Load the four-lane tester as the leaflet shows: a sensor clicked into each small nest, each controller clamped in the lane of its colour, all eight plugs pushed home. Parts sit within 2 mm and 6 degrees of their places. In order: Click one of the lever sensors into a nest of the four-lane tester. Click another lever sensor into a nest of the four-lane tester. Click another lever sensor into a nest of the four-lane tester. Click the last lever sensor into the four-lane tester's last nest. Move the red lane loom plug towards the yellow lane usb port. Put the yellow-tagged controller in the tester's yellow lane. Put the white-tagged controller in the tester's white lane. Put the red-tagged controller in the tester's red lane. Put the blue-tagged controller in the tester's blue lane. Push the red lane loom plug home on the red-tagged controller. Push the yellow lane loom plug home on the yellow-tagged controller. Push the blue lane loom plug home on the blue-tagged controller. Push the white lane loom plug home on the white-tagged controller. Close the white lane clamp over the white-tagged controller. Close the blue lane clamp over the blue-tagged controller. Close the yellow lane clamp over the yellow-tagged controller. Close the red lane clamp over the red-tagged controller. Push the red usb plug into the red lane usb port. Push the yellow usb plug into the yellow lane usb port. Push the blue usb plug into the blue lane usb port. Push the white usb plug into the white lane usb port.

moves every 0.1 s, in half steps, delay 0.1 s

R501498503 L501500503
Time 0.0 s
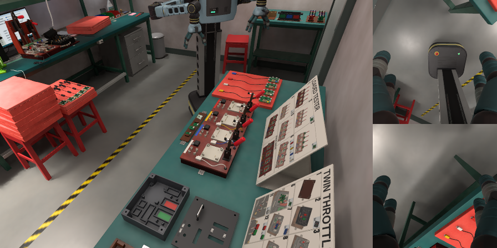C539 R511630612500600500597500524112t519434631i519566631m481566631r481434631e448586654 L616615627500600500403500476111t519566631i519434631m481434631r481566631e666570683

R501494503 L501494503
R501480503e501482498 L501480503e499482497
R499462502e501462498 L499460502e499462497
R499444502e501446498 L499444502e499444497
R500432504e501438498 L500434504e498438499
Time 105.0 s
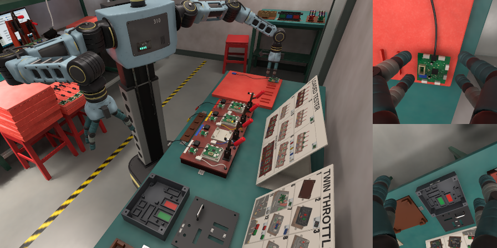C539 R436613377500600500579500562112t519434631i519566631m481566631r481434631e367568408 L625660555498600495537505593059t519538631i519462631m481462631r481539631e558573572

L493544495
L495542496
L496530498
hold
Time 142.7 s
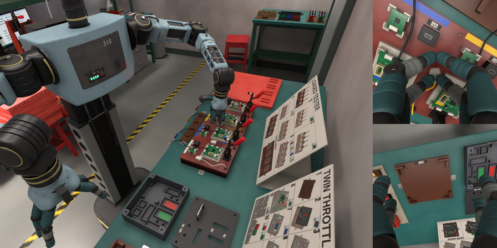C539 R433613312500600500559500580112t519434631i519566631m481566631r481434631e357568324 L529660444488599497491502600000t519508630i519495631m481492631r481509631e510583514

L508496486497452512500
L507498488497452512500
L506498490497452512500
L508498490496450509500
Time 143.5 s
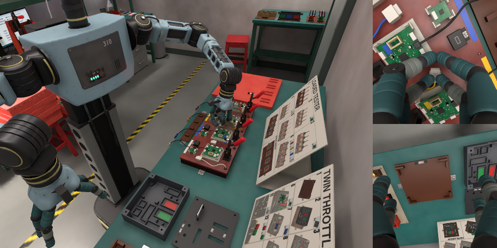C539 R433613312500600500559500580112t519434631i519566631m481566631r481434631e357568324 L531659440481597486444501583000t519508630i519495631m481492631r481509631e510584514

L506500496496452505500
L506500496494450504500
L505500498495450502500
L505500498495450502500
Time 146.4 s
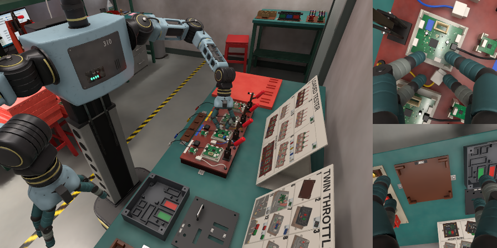C539 R433613312500600500559500580112t519434631i519566631m481566631r481434631e357568324 L535661438495592461401500512024t519520631i519480631m481480631r481520631e505582523

L497498503490510504500
L497498507482518508500
L498498510476526512500
L500498511473530513500
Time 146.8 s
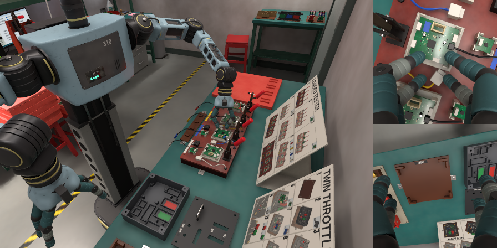C539 R433613312500600500559500580112t519434631i519566631m481566631r481434631e357568324 L535661438490589456402498518024t519520631i519480631m481480631r481520631e505582523

L500498511471532514500
L500498511469532513500
L498498510466532514500
L501498509466532514500e509522478
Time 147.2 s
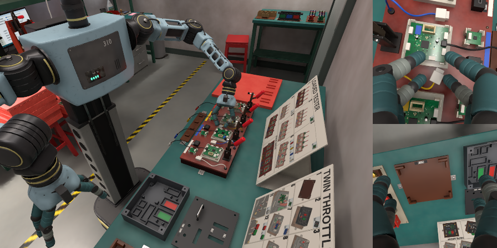C539 R433613312500600500559500580112t519434631i519566631m481566631r481434631e357568324 L534660439473579445407495537024t519520631i519480631m481480631r481520631e504584523

L501500509466532514500
L501500509466534514500
L501500509469532513500
L499502508469530513500
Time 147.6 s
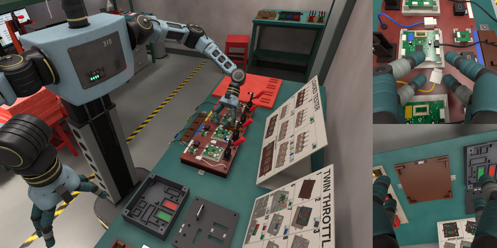C539 R433613312500600500559500580112t519434631i519566631m481566631r481434631e357568324 L534660441459567438415495552024t519520631i519480631m481480631r481520631e505587520

L499504508474528511500
L498508506479522509500
L497512503485516505500
L497510501492508503500
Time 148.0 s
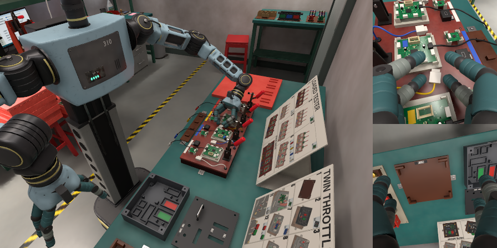C539 R433613312500600500559500580112t519434631i519566631m481566631r481434631e357568324 L534661442445554436424499565024t519520631i519480631m481480631r481520631e507595512

L497506501
hold
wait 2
Lt500495500i500504500m500505500r500495500
hold
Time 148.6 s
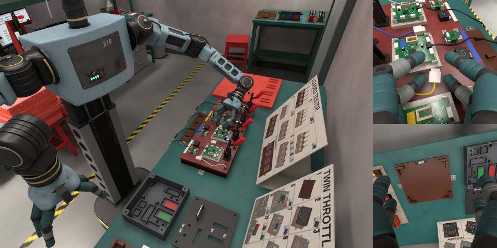C539 R433613312500600500559500580112t519434631i519566631m481566631r481434631e357568324 L534662442444553437425500566024t519520631i519480631m481480631r481520631e507596510

Lt500495500i500504500
Lt500495500i500504500m500505500r500495500
Lt500495500i500504500m500499500r500501500
Lt500495500i500504500m500499500r500501500
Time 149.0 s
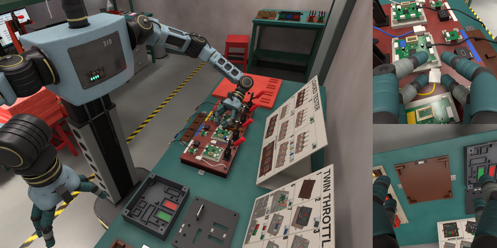C539 R433613312500600500559500580112t519434631i519566631m481566631r481434631e357568324 L534662442444553437425500566013t519514631i519484631m481484631r481516631e507596510

Lt500495500i500504500
Lt500495500i500504500
Lt500495500i500504500
Lt500496500i500504500
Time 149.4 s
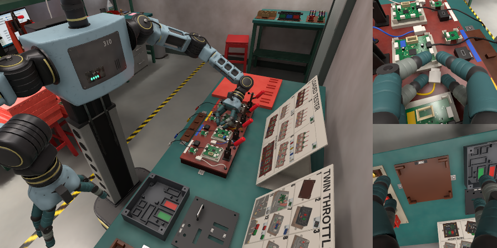C539 R433613312500600500559500580112t519434631i519566631m481566631r481434631e357568324 L534662442444553437425500566003t519508631i519489631m481483631r481517631e507596510

Li500504500
Li500505500
Lt500496498i500504498m500505498r500495498
Lt500494497i500508496m500509497r500491497
Lt500495498i500505497m500506498r500494498
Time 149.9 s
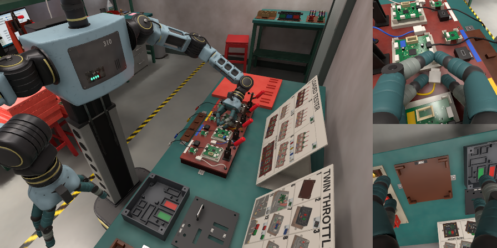C539 R433613312500600500559500580112t519434631i519566631m481566631r481434631e357568324 L534662442444553437425500566000t519505631i519492631m481484631r481516631e507596510

Lm500505499
hold
Li500505498
hold
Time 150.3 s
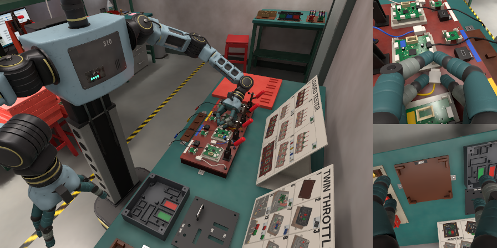C539 R433613312500600500559500580112t519434631i519566631m481566631r481434631e357568324 L534662442444553437425500566000t519504631i519492631m481485631r481515631e507596510

L497490501501500498500t500498499i500504499r500495499
L499476502503500497500t500502499i500501499m500505499
L500466500512498492500t500506500i500498500m500504500r500496500
L501464498521496485500t500507500i500497500
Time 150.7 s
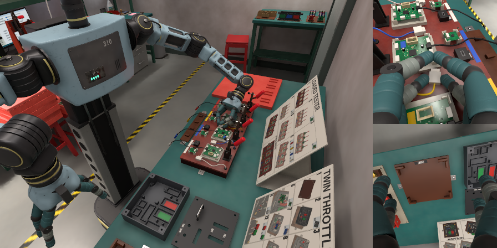C539 R433613312500600500559500580112t519434631i519566631m481566631r481434631e357568324 L534661442444554437425500566000t519505631i519491631m481485631r481515631e507595511

L501470498531494478500m500505500r500495500
L503478499535492473500m500506499r500494499
L502484501537492472500m500507499r500493499
L503488499538492470500m500508498r500492498
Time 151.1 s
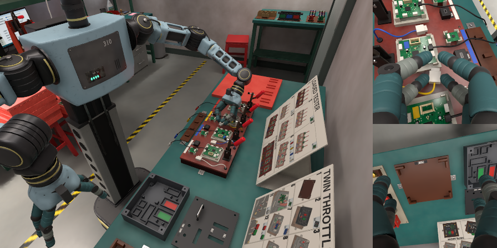C539 R433613312500600500559500580112t519434631i519566631m481566631r481434631e357568324 L535657441452567444423498564006t519511631i519489631m481485632r481515632e507588517

L503490499540492471500t500499500
L503492497541492469500m500509497r500491497
L505494498541492469500r500490497
L505496498541492469500m500510496r500489496
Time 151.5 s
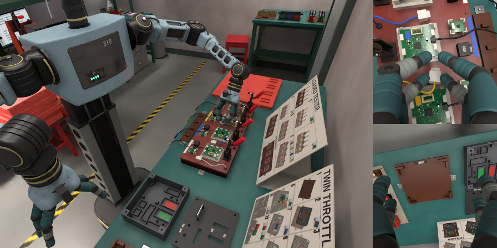C539 R433613312500600500559500580112t519434631i519566631m481566631r481434631e357568324 L536655442468587462420497559006t519511631i519489631m481485633r481515633e507583519

L504496500540492471500m500511496
L504496500540492471500m500512495r500488496
L504496500540492471500m500512495r500487495
L504498500541492469500m500513495e519500465
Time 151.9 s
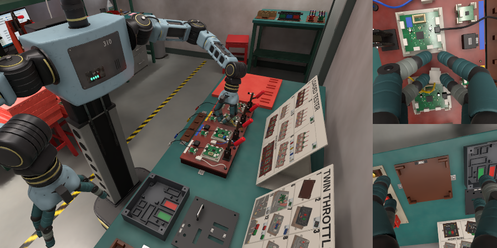C539 R433613312500600500559500580112t519434631i519566631m481566631r481434631e357568324 L537655442484597481417497555006t519511631i519488631m481485632r481515633e509582516

L504500500541492469500m500513494r500486494
L506498500541492469500m500514494
L506500500541492469500r500485494
L506500500541492469500m500515494r500485494
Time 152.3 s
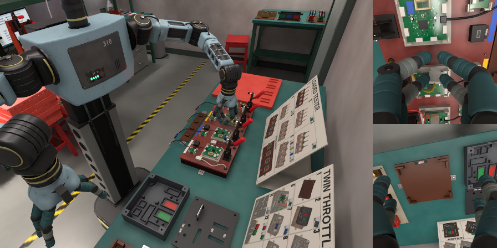C539 R433613312500600500559500580112t519434631i519566631m481566631r481434631e357568324 L538656442501600503414499551006t519511631i519488631m481485632r481514632e512583510

L506502502541492469500m500516493r500484493
L507502503541492469500r500483493
L506504502540492471500m500517493
L505506504539494473500m500518492r500482492
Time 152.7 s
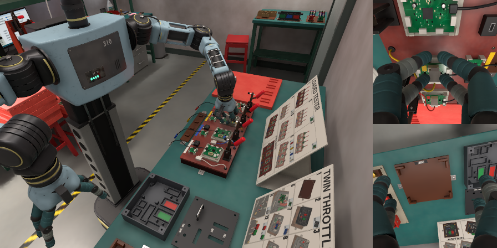C539 R433613312500600500559500580112t519434631i519566631m481566631r481434631e357568324 L540656443516595525412503547006t519511631i519488631m481485632r481514632e515586501

L505508504536494476500
L505514504527496481500m500519492r500481492
L503516503519498486500r500481491
Lm500520491r500480491
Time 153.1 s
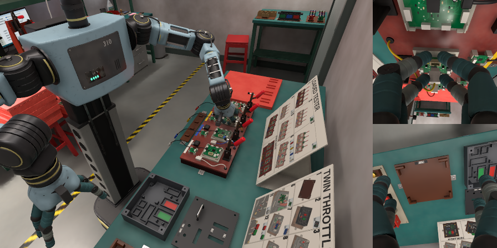C539 R433614312500600500559500580112t519434631i519566631m481566631r481434631e357568324 L542657444527586543411505545006t519511631i519488631m481486632r481514632e515589492

hold
Lm500521490r500479490
Lm500522490
Lr500478490
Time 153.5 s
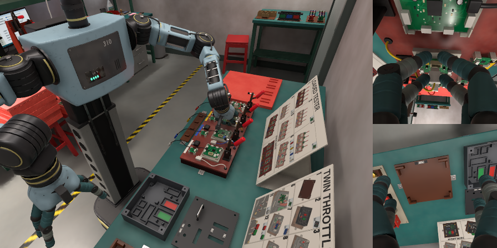C539 R432613312500600500559500580112t519434631i519566631m481566631r481434631e357568324 L542659444529584545411506545006t519511631i519488631m481486632r481514632e515589491

Lm500523489r500478489
L497500501501500503500
L497500503502500505500m500524489r500477489
L497504503r500477488
L498506504m500525488r500476488
L499510502
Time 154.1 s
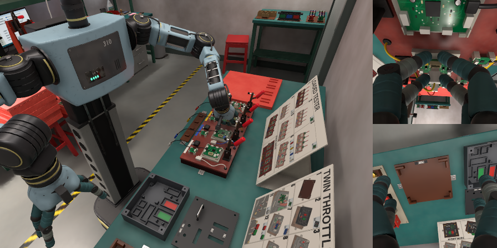C539 R432614312500600500559500580112t519434631i519566631m481566631r481434631e357568324 L541659444527585546411504545006t519511631i519488631m481486632r481514632e515589491

L499512502m500526487r500475487
L500512504
L500514504m500527487
L502514505m500527486r500474487e502498496
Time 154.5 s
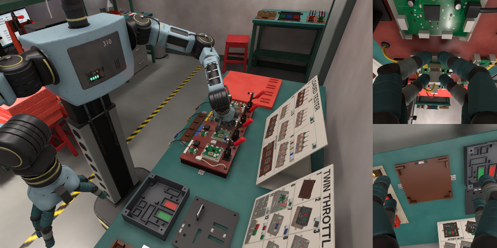C539 R432613312500600500559500580112t519434631i519566631m481566631r481434631e357568324 L541660444527584546411504545006t519511631i519488631m481486632r481514632e515590490

L501516507m500528486r500474486
L501516507
L501516507m500529485r500473486
L501516507
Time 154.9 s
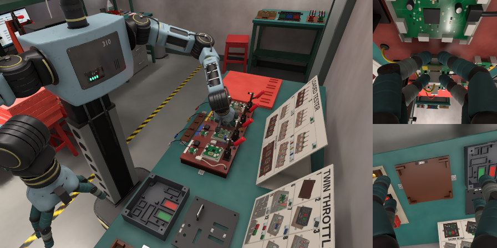C539 R432614312500600500559500580112t519434631i519566631m481566631r481434631e357568324 L541661444527584546411504545006t519511631i519488631m481486632r481513631e515590490

L503516508m500530485r500472486
Lm500530484
Lm500531484r500471485
R503498503 L501512507
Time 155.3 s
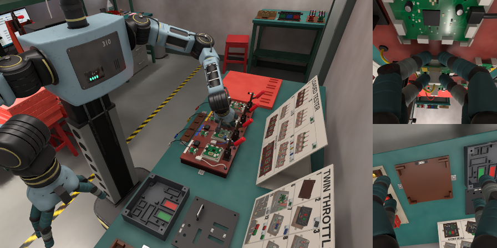C539 R432614312500600500559500580112t519434631i519566631m481566631r481434631e357568324 L542662444527584547411504545006t519511631i519488631m481486632r481514631e515590490

Lm500532483
Lr500470485
hold
L501510507497500503500t500511500i500490500m500523486r500480488
L500504504494500504500m500521486r500482488
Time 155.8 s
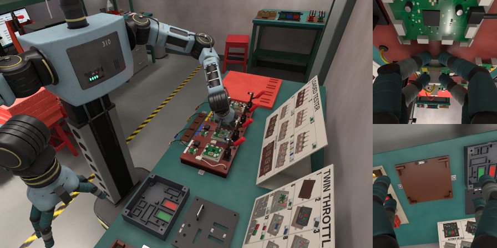C539 R432614312500600500559500580112t519434631i519566631m481566631r481434631e358568324 L542662444528584547411504545009t519513631i519487631m481486632r481514631e515590490

L498502504492500503500m500520487r500483489
Lm500518489r500484490
Lm500517490r500485492
Lm500516491r500486493
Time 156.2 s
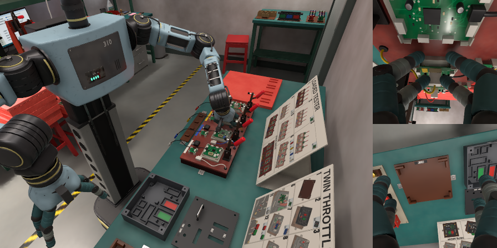C539 R433613312500600500559500580112t519434631i519566631m481566631r481434631e357568324 L542662444526586544411504545026t519521631i519479631m481486629r481515629e515590491

Lm500515493r500487494
Lm500514494r500488495
Lm500512495r500490496
Lm500511496r500491497
Lm500510496r500492497
Lm500509497r500493498
Lm500508498r500495499
Lm500507498r500496499
L499500502m500506499r500497500
Lm500505499r500498500
Lm500504499r500499500
Lm500502500r500500501
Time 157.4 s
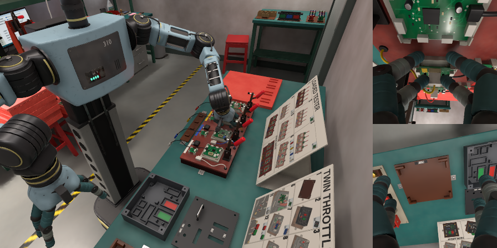C539 R433613312500600500559500580112t519434631i519566631m481566631r481434631e357568324 L542662444526586544411504545027t519522631i519479631m481485629r481516630e515589492

Lm500501500r500501501
Lm500500501r500502501
Lm500499501r500503501
Lm500498501r500504501
Lm500498500r500504500
Lm500497500r500503500
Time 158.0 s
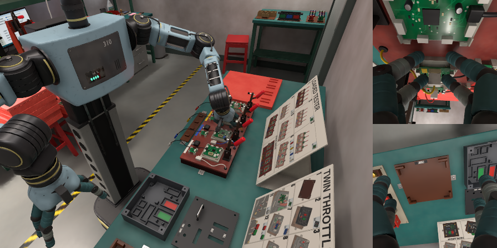C539 R433613312500600500559500580112t519434631i519566631m481566631r481434631e357568324 L542662444526586544411504545027t519522631i519479631m481483631r481518631e515590492

Lm500497500
Lm500497501
Lm500497501
hold
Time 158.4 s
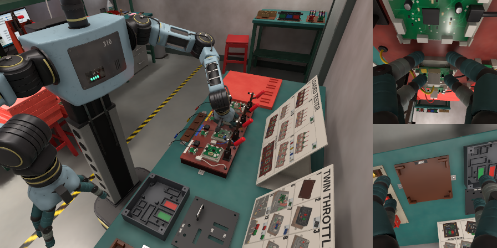C539 R433613312500600500559500580112t519434631i519566631m481566631r481434631e357568324 L542662444526586544411504545027t519522631i519479631m481480631r481521631e515590492

L497490497499500497500m500498500
L490474487495502491500
L480458481490508492500
L465454481487518501500
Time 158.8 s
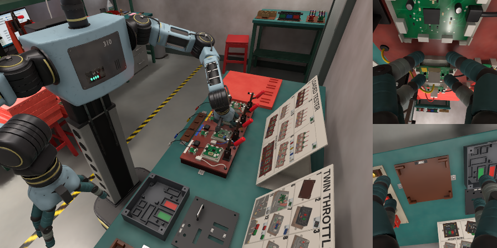C539 R433613312500600500559500580112t519434631i519566631m481566631r481434631e357568324 L541660443528586543411507546027t519522631i519479631m481479631r481521631e515589492

L454456486486528514500
L452464491486534523500
L455472494489534526500
L463480496492528525500
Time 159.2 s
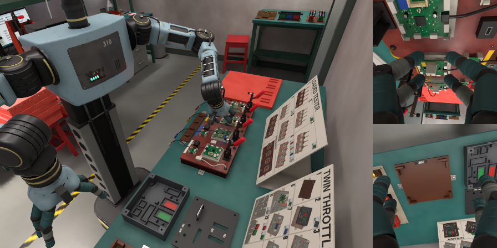C539 R432613312500600500559500580112t519434631i519566631m481566631r481434631e357568324 L534654440529591531419506558027t519522631i519479631m481478631r481521631e515586498

L473486498494520519500
L485492500495512511500
hold
hold
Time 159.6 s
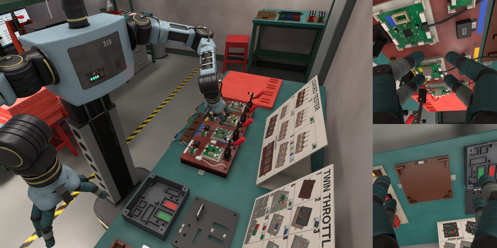C539 R433613312500600500559500580112t519434631i519566631m481566631r481434631e357568324 L530652439523594525425500566027t519522631i519479631m481478631r481521631e515585501

L499498502
hold
hold
hold
L497500497500508504500t500495500i500505500m500505500r500495500
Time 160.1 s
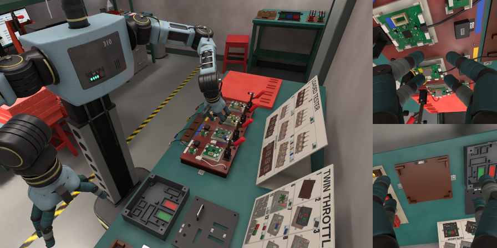C539 R433613312500600500559500580112t519434631i519566631m481566631r481434631e357568324 L530651439523594525426500567027t519522631i519479631m481478631r481521631e515585501

L493500491499516508500
L491498485497526512500t500495500i500505500m500505500r500495500
L487498479496536516500t500495500i500505500m500505500r500495500
L486498475494542519500t500499500i500502500m500501500r500499500
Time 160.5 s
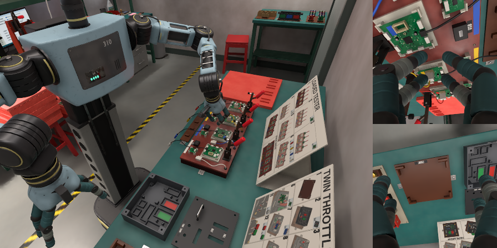C539 R433613312500600500559500580112t519434631i519566631m481566631r481434631e357568324 L529651437520595522434497575015t519516631i519484631m481483631r481516631e515584500

L487498473495546522500t500493497i500511496m500511496r500489496
L487498473495546522500t500498500i500502500m500503500r500498500
L487498473495546522500t500494498i500509497m500509497r500491497e505492489
L487498473495546522500t500490496i500515493m500514493r500486493
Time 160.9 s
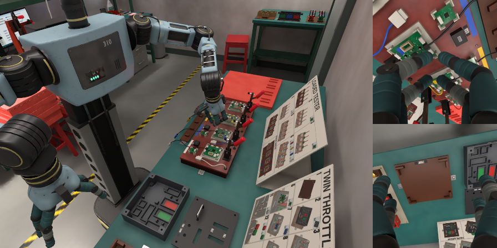C539 R433613312500600500559500580112t519434631i519566631m481566631r481434631e357568324 L527651433514598516453492588006t519512630i519489630m481489630r481511630e515584500

L489498474495546524500t500502501i500497501m500497501r500503501
L489496474495546524500m500494503
L491498475495546524500
L489498474494546521500
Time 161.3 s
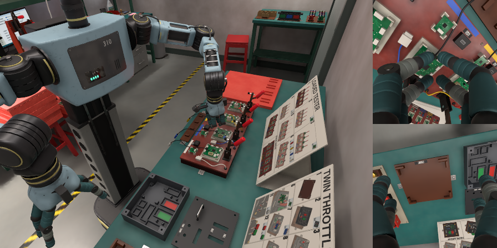C539 R433613312500600500559500580112t519434631i519566631m481566631r481434631e357568324 L525651428504599511481490598007t519513631i519489630m481488630r481512630e516583497

L492498473494546521500
L492498473494546521500
L494498474495546522500
L492500473495546522500
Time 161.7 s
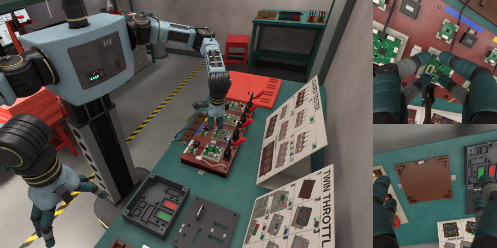C539 R433613312500600500559500580112t519434631i519566631m481566631r481434631e357568324 L524651424496600508504492600009t519513631i519487631m481487631r481513631e516584495

L494502474495546522500
L492506473495546522500
L492512477494544519500
L489526485496532516500
